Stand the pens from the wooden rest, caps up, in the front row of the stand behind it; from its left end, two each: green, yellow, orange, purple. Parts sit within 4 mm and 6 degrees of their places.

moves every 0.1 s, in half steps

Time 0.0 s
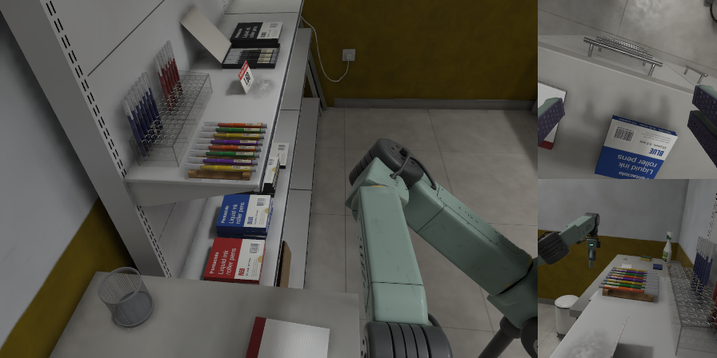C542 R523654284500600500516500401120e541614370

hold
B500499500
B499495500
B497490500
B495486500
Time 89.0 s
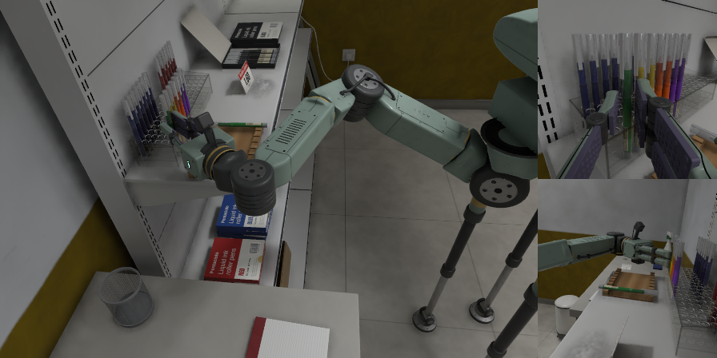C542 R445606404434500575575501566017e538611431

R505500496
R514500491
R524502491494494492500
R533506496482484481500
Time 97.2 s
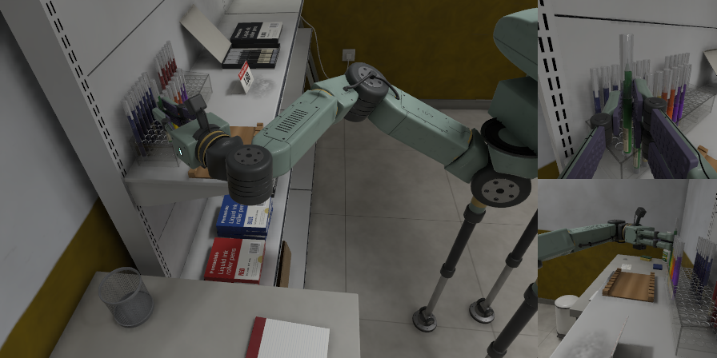C542 R445596399434500575575501566010e538607425

R500512500
R500510500
R500510500
R500512500
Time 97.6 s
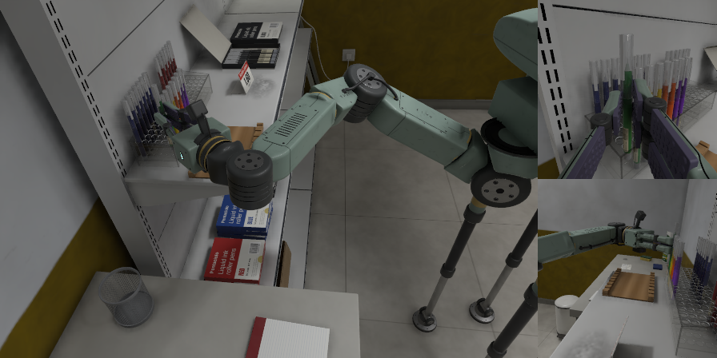C542 R445598399434500575575501566010e538608426

R500512500
R500510500
R500510500
R500512500
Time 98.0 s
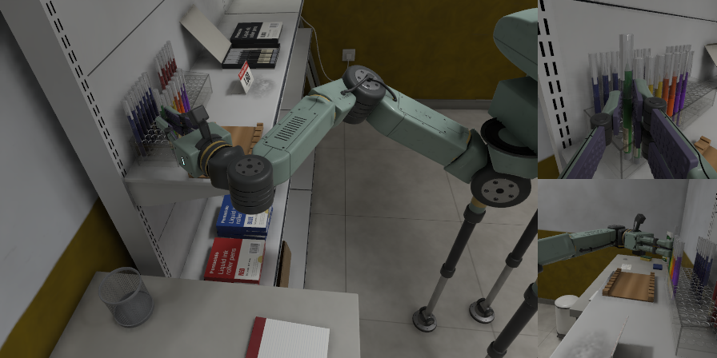C542 R445601399434500575575501566010e538609426

R500512500
R500512500
R500510500
R500510500
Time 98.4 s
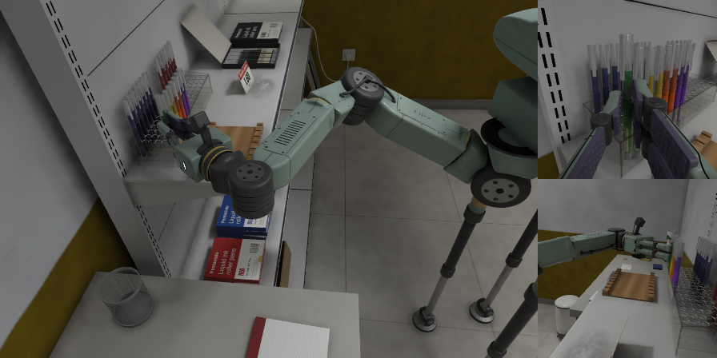C542 R445603399434500575575501566010e537610427

R500512500
R500510500
R500508500
hold
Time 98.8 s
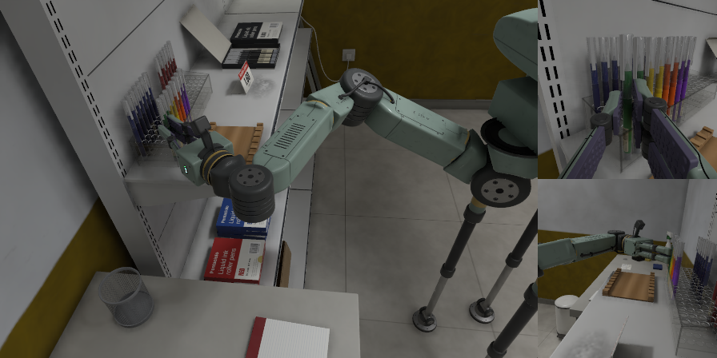C542 R445605399434500575575501566010e537611427

R500502500
hold
hold
R500500500500500500510
R500500500500500500507
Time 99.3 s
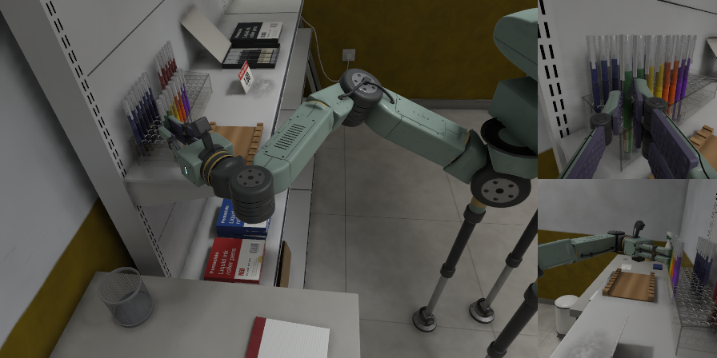C542 R445606399434500575575501566013e537611427

hold
hold
R502500499
R508500494
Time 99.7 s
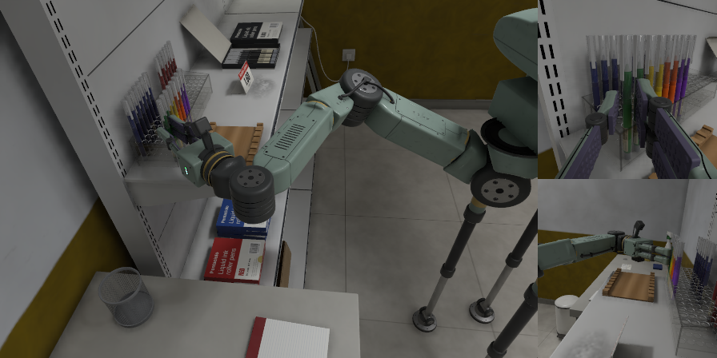C542 R445606399434500575575501566017e537611427

R517498489500496500500
R528498490497482497500
R537496498497468493533
R540492511497460490500
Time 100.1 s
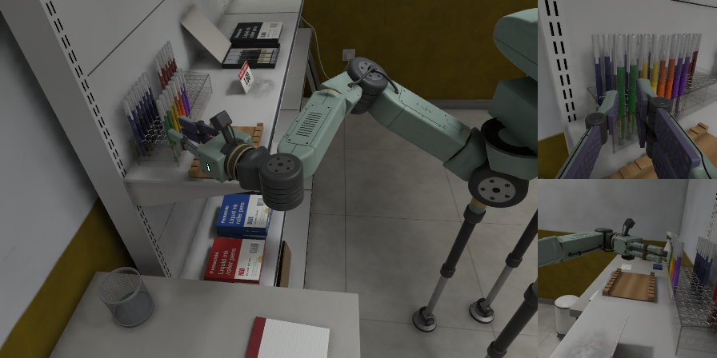C542 R452605398422504562562499578019e541609436

R541492519494456489500
R544492529493452488500
R547490539496452488500
R552488551496452488500
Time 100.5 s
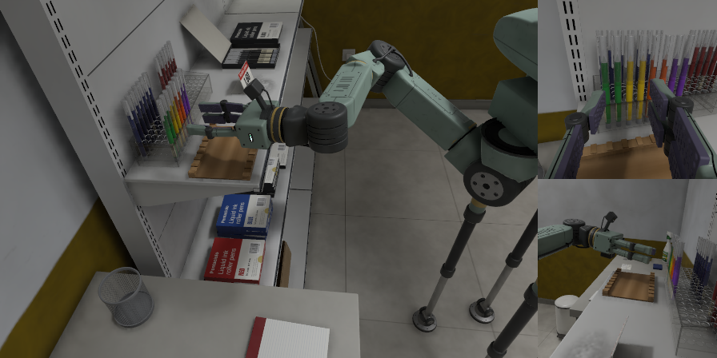C542 R460604403407512536536499593046e557611461

R551486554495456491500
R543486547496472495500
R529490536497486497500
R512496518
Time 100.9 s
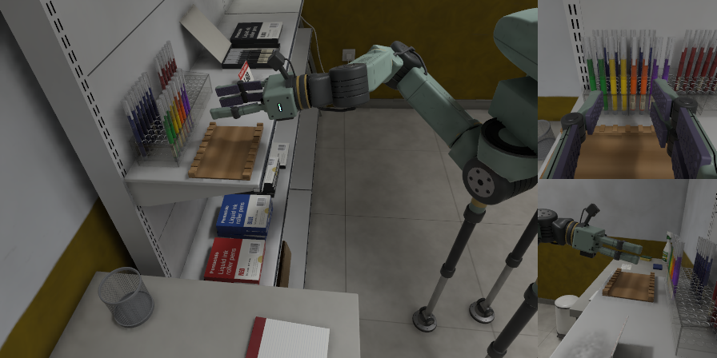C542 R470601414402517513513500599050e573620478

R503500507500498500500
hold
hold
hold
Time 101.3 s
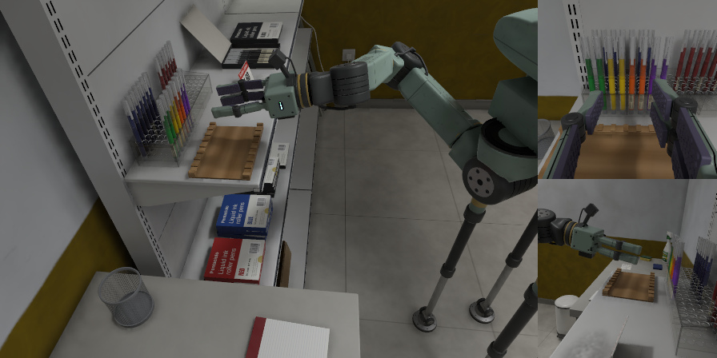C542 R470601414402517513513500599050e575621479

R500500500
hold
hold
hold
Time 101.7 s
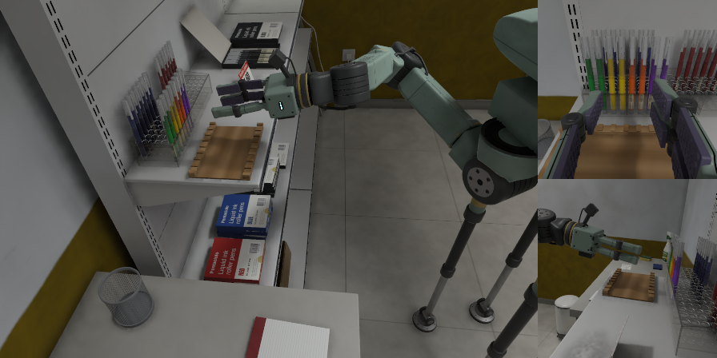C542 R470601414402517513513500599050e575621479

hold
hold
hold
hold
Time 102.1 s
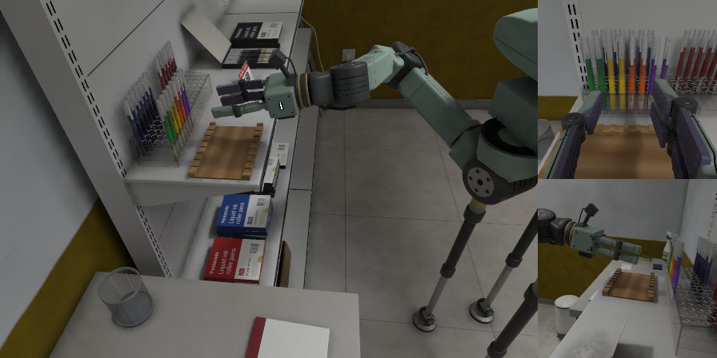C542 R470601414402517513513500599050e575621479

done
